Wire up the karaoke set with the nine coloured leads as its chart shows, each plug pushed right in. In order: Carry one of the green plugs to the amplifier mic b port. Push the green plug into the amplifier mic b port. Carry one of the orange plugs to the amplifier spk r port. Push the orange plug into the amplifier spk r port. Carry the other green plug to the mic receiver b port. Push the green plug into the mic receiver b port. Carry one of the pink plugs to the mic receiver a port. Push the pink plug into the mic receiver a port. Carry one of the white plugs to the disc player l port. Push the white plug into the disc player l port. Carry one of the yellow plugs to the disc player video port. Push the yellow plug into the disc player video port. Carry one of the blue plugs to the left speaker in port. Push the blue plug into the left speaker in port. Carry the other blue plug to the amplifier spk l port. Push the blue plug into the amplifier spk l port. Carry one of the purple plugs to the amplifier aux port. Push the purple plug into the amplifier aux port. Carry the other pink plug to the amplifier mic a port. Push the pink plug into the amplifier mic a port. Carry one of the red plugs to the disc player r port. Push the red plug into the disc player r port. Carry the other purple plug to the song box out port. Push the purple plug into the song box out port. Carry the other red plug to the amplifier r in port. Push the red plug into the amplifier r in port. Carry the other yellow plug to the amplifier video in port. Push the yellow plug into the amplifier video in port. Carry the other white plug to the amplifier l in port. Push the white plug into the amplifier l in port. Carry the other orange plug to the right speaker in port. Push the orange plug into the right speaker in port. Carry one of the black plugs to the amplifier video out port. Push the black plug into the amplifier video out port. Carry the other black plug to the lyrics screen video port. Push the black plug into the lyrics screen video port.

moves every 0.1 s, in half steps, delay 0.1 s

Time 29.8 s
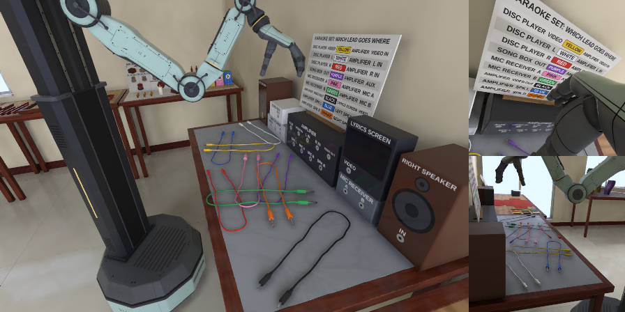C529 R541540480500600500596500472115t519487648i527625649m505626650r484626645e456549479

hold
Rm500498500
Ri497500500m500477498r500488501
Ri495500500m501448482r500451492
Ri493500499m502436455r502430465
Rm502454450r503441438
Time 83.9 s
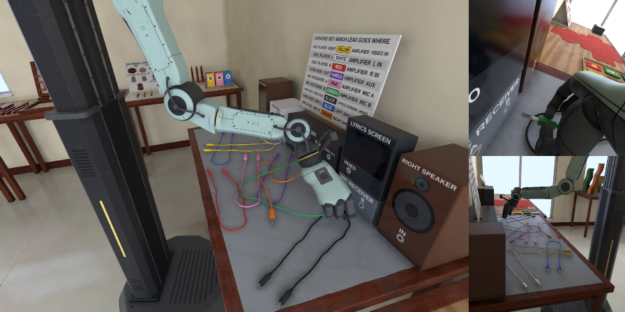C529 R567621375529596506520500402001t522541628i525568631m508555574r486552567e459547423

hold
hold
R507504502499504498500
R514508504500508494500
R517510505501510491500
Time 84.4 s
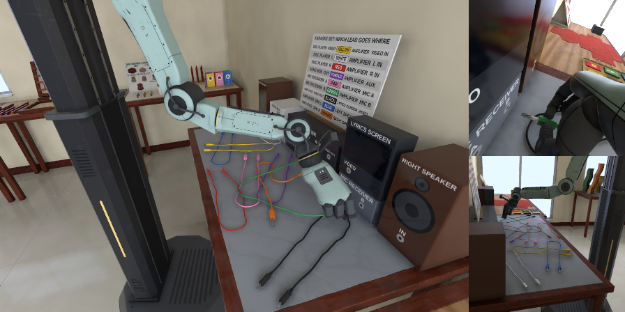C529 R567621375530595505519500402002t522541628i525568631m508555575r486552567e460547423

R516508503501510491500
R517504505
R517502505501502497500
R512502504
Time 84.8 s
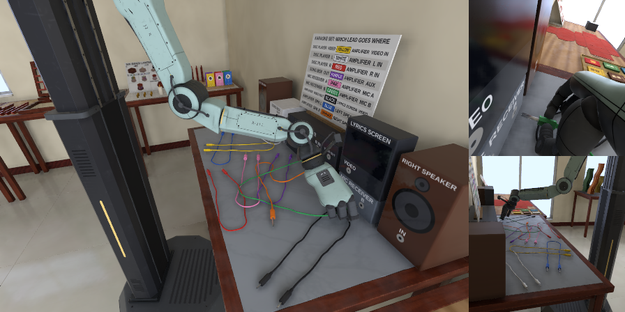C529 R571623376535594504513499401002t522541628i525568631m508555575r486552567e463546423

R509500501
R509498501
R509498501
R508498504499500498500
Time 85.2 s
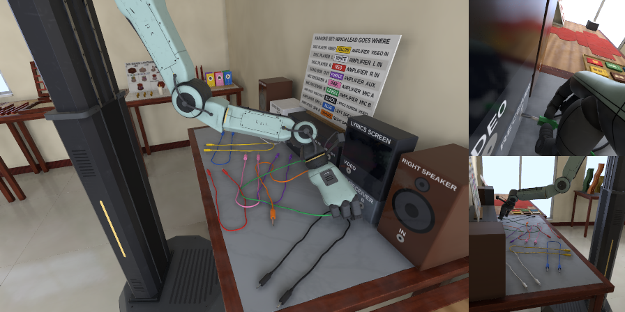C529 R574623377536593504512500401002t522541628i525568631m508555575r486552567e466545423

R510496503500500494500
R510496503502500493500
R510496503502500493500
R511498502501500491500
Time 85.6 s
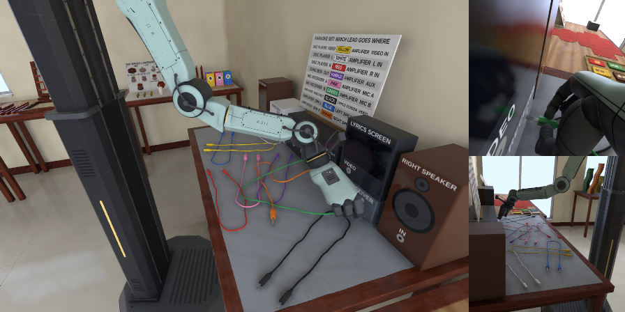C529 R576622377539592505512500401002t522541628i525568631m508555575r486552567e466545423

R514498504501500491500t503512495i501489494m500499500r500500501
Rt504514494i502487493
Rt505516493i503486492
Rt505518491i503484491
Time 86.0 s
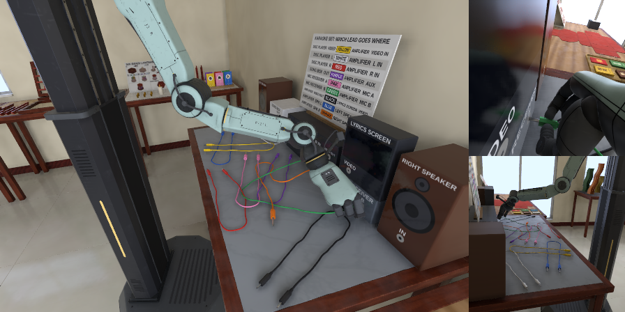C529 R577622378543590505512500401001t521541628i525568631m508554575r486552567e466545423

Rt505519490i501482489
Rt505520489i499481487
Ri502481488
Ri503482489
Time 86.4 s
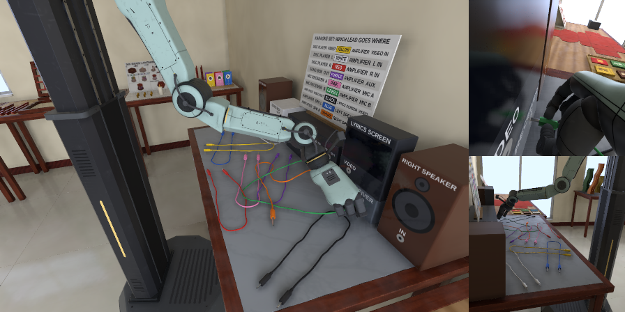C529 R578622378544590505512500401000t521541628i525567630m508554575r486552567e466545423

hold
Rt504514493i502488493
R502500499t501503499i500497499
R499502498t500499500i499500500
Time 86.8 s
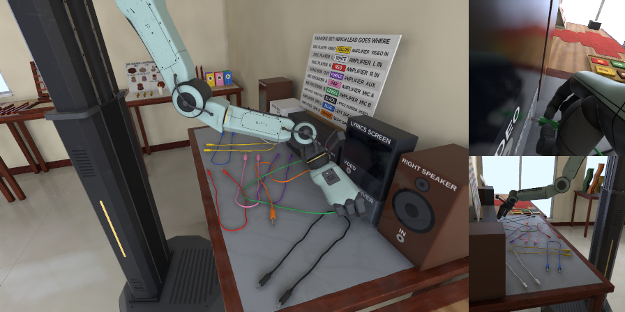C529 R578622378544590505512500401001t521541628i525567631m508554575r486552567e466545423

Ri500501500
R495502498499500503500t501500500
R486504496t500499500i500501500
R476504493500498500500t500497499i500503499
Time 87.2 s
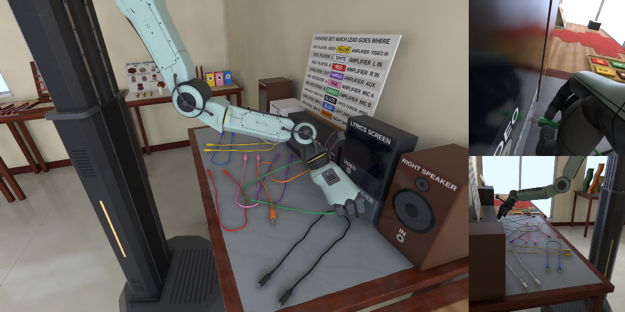C529 R578622378543590505512500401004t521539629i524569631m508554575r486552567e466545423

R472504493501498497500t500494501i499509499m500499505r500498504
R478500493501498497500t501494501m500499507r500497508
R490500497t501498500i499505500m500501508r500497508
R498500501t501502499m500500507r500499506
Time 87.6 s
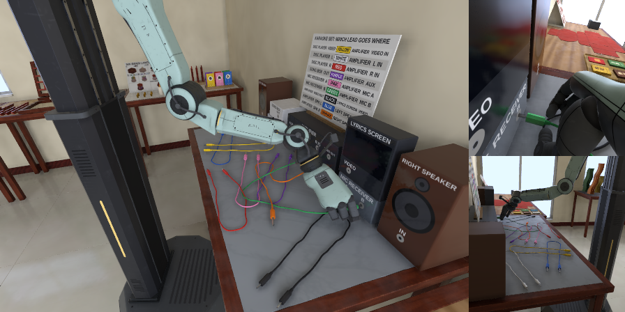C529 R573622376544590506514500401012t521533629i524576630m508553580r486550571e460546423

Rt501504499i500499500m500500506r500499504
Rm500499505r500500503
Ri500498500r500500502
Rt500503500i501496500
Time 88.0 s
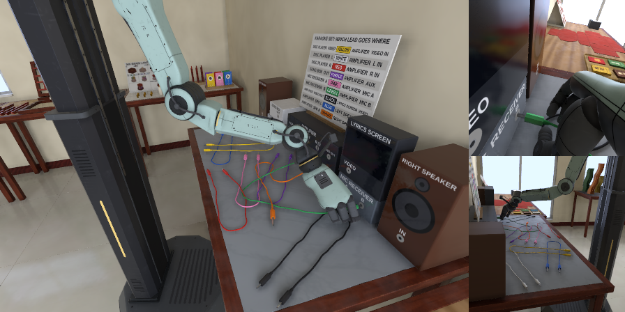C529 R572623376544590506514500401010t522536628i523577630m508553588r486548578e460547423

Rt500503500i501496500r500500501
Rt500503500i501496500
Rt500502500i500496500
Rt500502500i500496500
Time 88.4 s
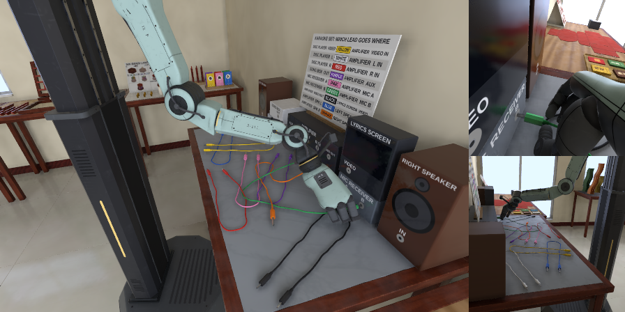C529 R572622376544590506514500401005t523539628i524573630m508552589r486549580e460547423

Rt500502500i500496500
Rt500503500i501496500
Rt500504500i501496500
Rt500504500i501496500
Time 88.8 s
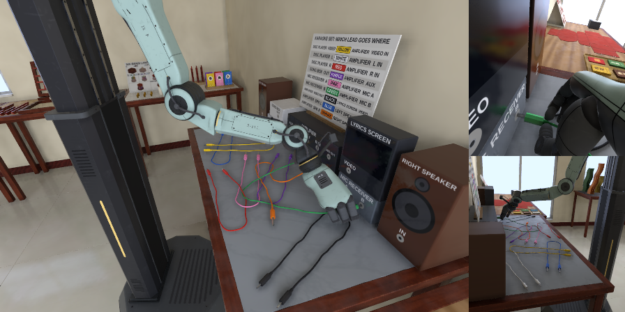C529 R572622376544590506514500401000t523541629i525568630m508552589r486549580e460547423

Rt500500499i500498500
Rt501507497i501494497m500500498r500500498
Rt502513494i502489494m500500496r500500496
Rt502516492i502487492
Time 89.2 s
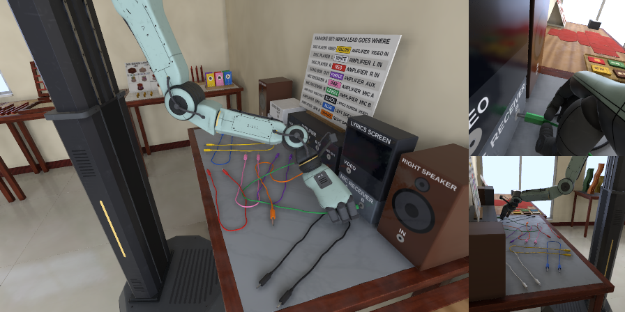C529 R572622376544590506514500401000t522542629i525565631m508552589r486549580e460547423

R502498499t502516492i502486492m500500496r500500496
R508496504499498498500t502516491i501485491m500500496r500500497
R513496506t503516491i502484490m500500496r500500497
R515496505t503515492i503485491m500500496r500501497
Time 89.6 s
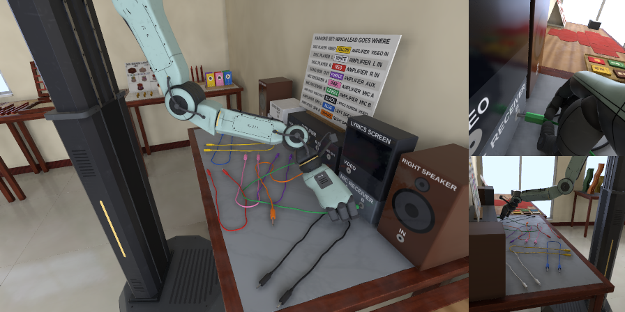C529 R572623376544590506514500401000t521545628i526564630m508553584r486549575e460547423

R518496504t504517491i504484490m500500496r500501497
R521496505t504519489i504482488r500501497
R524496507m500500497r500501497
R527492510m500501497r500501497
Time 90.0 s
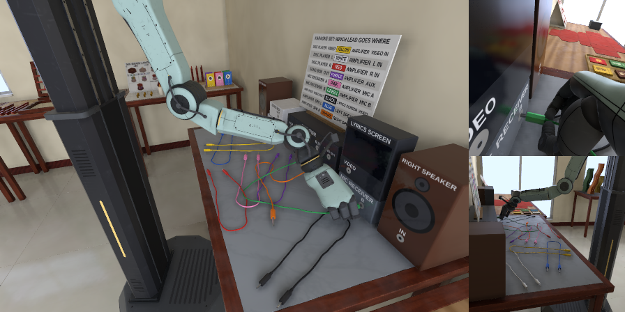C529 R574623377544590506514500401000t520546628i525564630m508553579r486550571e462546423

R527490510r500501498
R526490508
R526490508
hold
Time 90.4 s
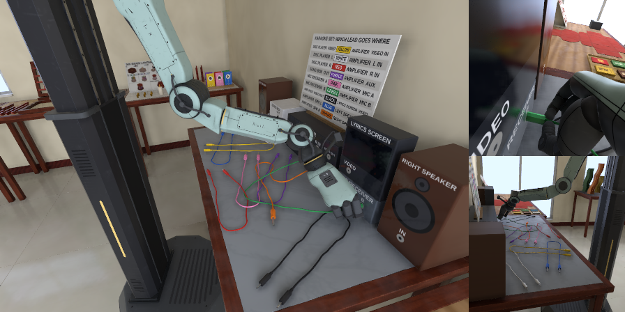C529 R576623378544590506514500401000t520546627i525564630m508554576r486551568e464545423

R521490505
R511494502
R506496498
R504496499
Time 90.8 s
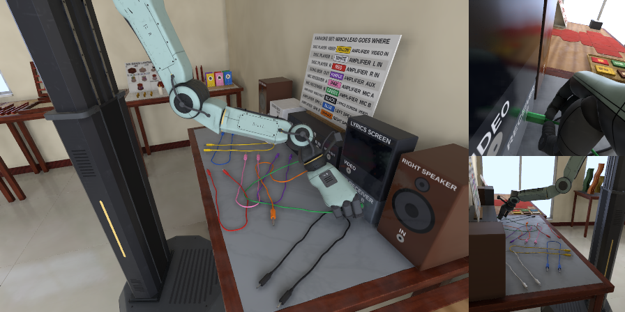C529 R576623378544590506514500401000t520546627i525564630m508554576r486551568e464545423

hold
hold
R500500500500500500500
hold
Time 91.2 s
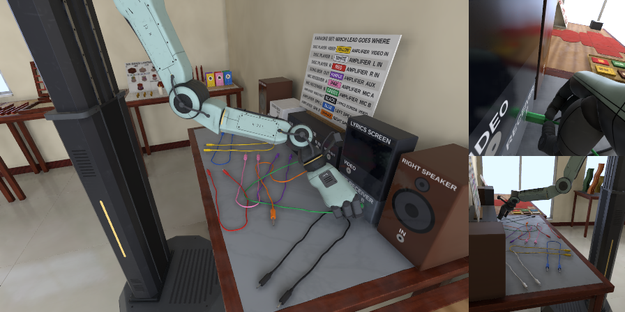C529 R576623378544589506514500401000t520546627i525564630m508554576r486551568e464545423

hold
hold
Rt504518490i504482489r500501500
Rt503512494i502489493m500500503r500500502
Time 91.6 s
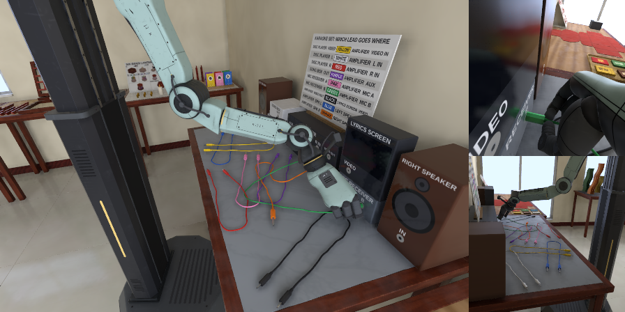C529 R576623377544589506514500401000t521546627i525564630m508554576r486551568e464545423

Rt502499499i500503498m500499507r500497507
Rt501490501i497512500m500499512r500498508
Rt500489502i495514500m500499510r500499507
Rt500489502m500500507r500499506
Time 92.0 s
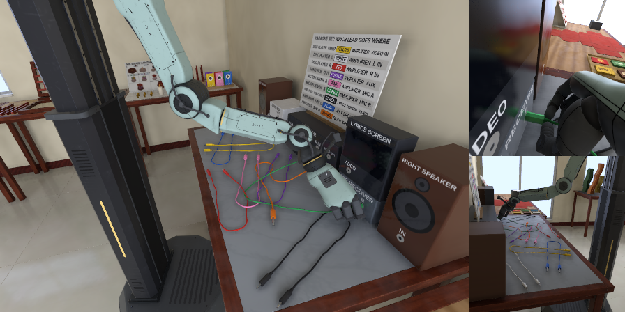C529 R576623377544589506514500401002t522541628i525571629m508552585r486549575e464546423

Rt500496501i499504501r500499504
hold
R496498501t500501499i500499500
R480490498500498500500
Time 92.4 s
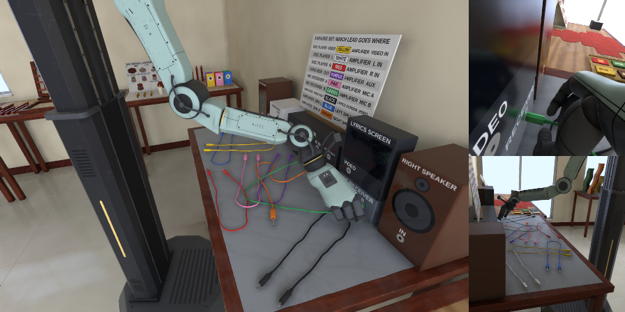C529 R576622377544589506514500401012t522534629i523579631m508552590r486548580e464545423

R463480496500496500500
R448468501498490501500
R438458511499484503500
R436458535500470506500
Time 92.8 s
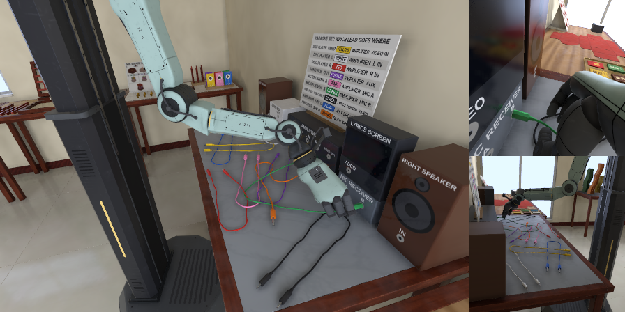C529 R569618377543590507518499402011t522535628i523578630m508552590r486548580e454548425

R443462560498456507500
R445476574496448508500
R446490581495446510500
R447498578494448508500
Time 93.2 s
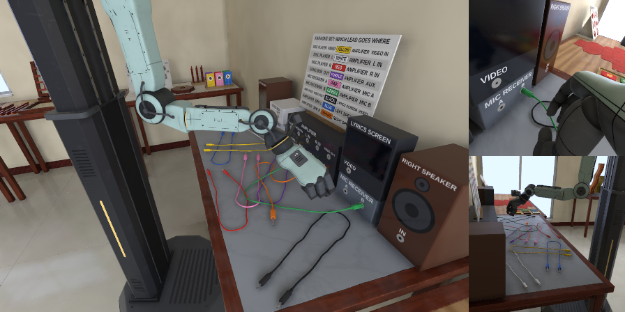C529 R553610392533593518551499414011t522535628i523578630m508552590r486548580e435550430

R453502572496452508500
R460502561498458507500
R467502550498464505500
R474504541497470503500
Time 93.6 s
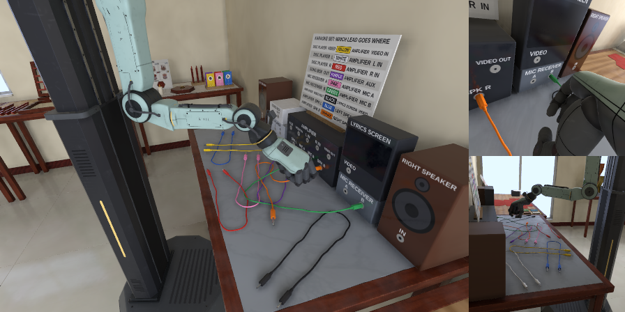C529 R543610407520595523577499436011t522535628i523578630m508552590r486548580e424550433

R482504532499478503500
R490502519
R496500506502496499500
hold
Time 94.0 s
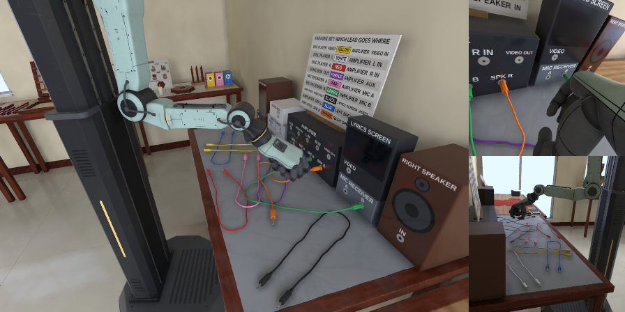C529 R539611412516596524585500447011t522535628i523578630m508552590r486548580e420550434

R500500500500500500500
hold
hold
R501500497 B500500501
B498500506
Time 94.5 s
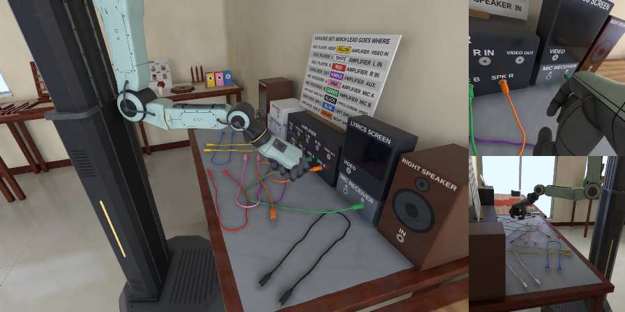C529 R539611412516596525585499447011t522535628i523578630m508552590r486548580e419550434

B494500517
B490500530
R497498503 B487499541
B483499549
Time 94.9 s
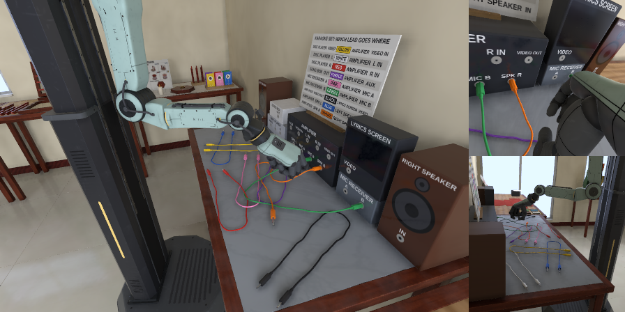C529 R538611418515596525587500451011t522535628i523578630m508552590r486548580e417550435

B481499554
B480499557
B480499558
B481499555
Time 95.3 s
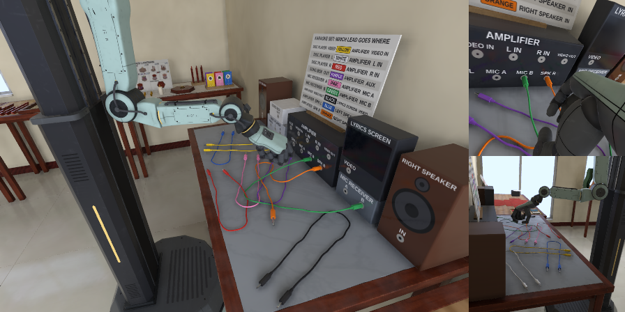C529 R530611439510596527594499466011t522535628i523578630m508552590r486548580e408550435

B483499549
B486499541
B489500531
B493500518
